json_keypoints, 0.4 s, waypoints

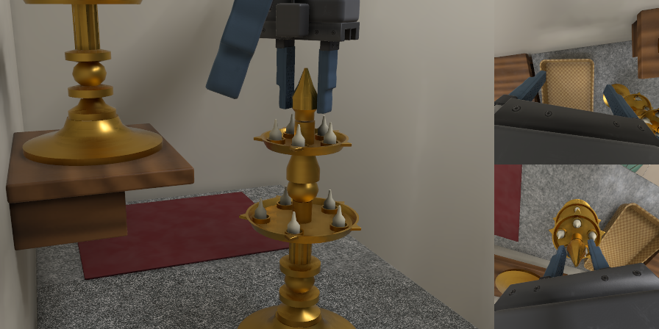R 666 -102 1093, 0 0 -100, -67 74 0, 42. L 803 142 1154, 35 5 -93, -19 -97 -13, 110. Base. Camera 876 545 1205, -20 -94 -27, -98 21 0
{"right": {"points": [666.0, -101.0, 1213.0, 686.4, -124.4, 1093.0, 644.9, -78.7, 1093.0]}, "left": {"points": [760.9, 135.3, 1266.5, 790.8, 78.5, 1146.1, 815.4, 205.0, 1162.6]}, "base": [0.0, 0.0, 0.000]}

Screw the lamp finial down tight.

{"right": {"points": [665.5, -102.3, 1212.7, 686.0, -125.4, 1092.7, 644.0, -80.2, 1092.7]}, "left": {"points": [760.8, 135.0, 1266.8, 790.7, 78.1, 1146.4, 815.4, 204.7, 1163.0]}, "base": [0.4, 0.6, 0.001]}
